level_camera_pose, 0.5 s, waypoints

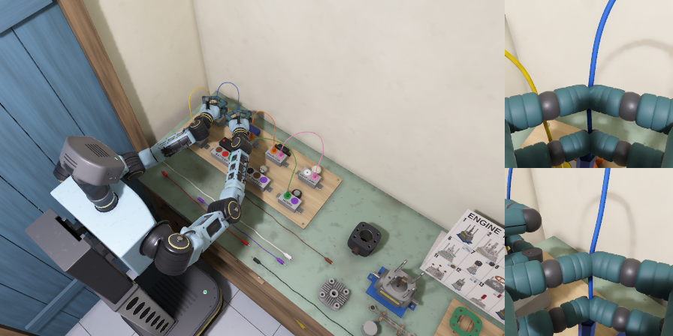R -104 1268 1070, -10 20 97, 99 0 11, 0, tips 19 -3 108, 19 7 109, -19 5 110, -19 -4 110. L -192 1267 1146, 28 20 94, 96 0 -29, 0, tips 19 5 108, 19 -5 108, -19 -5 108, -19 5 108. Base. Camera 1408, -3 85 53, 100 3 0
R474817518490520597599500511000t500500500i500500500m500500500r500500500 L452817537528520594596500471000t500500500i500500500m500500500r500500500 B500500500

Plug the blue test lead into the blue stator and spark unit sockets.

R474817518490521597599500511000t500518481i500474468m500475467r500525467 L452817537528521594596500472000t500483483i500523472m500523471r500477471
